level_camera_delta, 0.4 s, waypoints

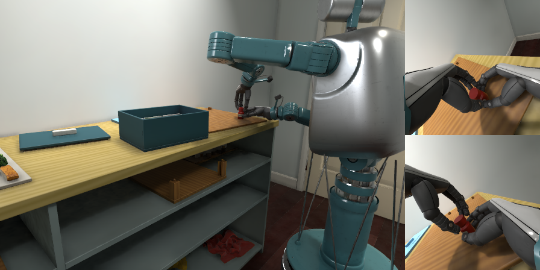R 204 239 1249, -95 24 -17, -17 0 98, 27, tips 16 25 125, 24 67 126, 6 67 125. L 198 203 1245, 0 100 0, 35 0 -93, 35, tips 15 -21 124, 24 -72 126, 7 -72 125. Base. Camera 1068, 1 27 96, 100 -2 0

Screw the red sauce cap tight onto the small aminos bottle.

R500500500500500500497t500502499i500499500m500499500 L499500502500399500493t500494499i499504499m499503500 B500500500
